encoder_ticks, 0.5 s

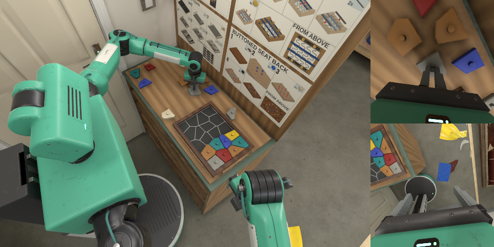R joints 93 66 -69 132 -73 106 -112, 403 -287 297, 0 0 -100, 0 -100 0, 110. L joints 74 58 -87 96 80 -80 88, 589 369 43, 0 0 -100, 76 -65 0, 13. Torso joints 662. Base. Camera 215 -320 965, 21 47 -86, 90 -44 -2
3104,2800,1257,3544,1213,3257,774,110,2890,2711,1056,3142,2962,1137,3052,13,662,0,0,2048

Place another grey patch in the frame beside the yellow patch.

3104,2800,1257,3543,1213,3257,773,110,2946,2677,1064,3174,2991,1076,2978,0,662,0,0,2048
